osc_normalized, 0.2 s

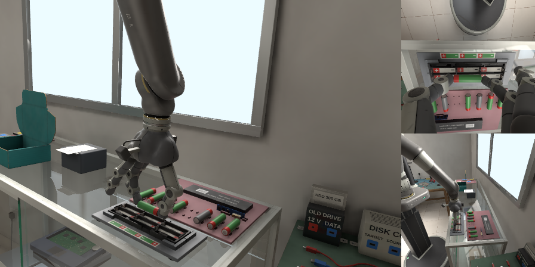R 482 116 65, -2 6 -100, -48 87 6, 61, tips 0 -44 175, 30 106 171, 0 40 178, -30 106 171. Base. Camera 315 -473 352, 43 88 -19, 90 -42 8

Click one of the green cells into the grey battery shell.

[-0.030, -0.005, -0.018, 0.000, 0.003, 0.049, 0.39, 0.000, 0.000, 0.000, 0.000, 0.000, 0.000, 0.000, 0.000, 0.000, 0.000, 0.000, 0.000, 0.000, 0.000, 0.000]
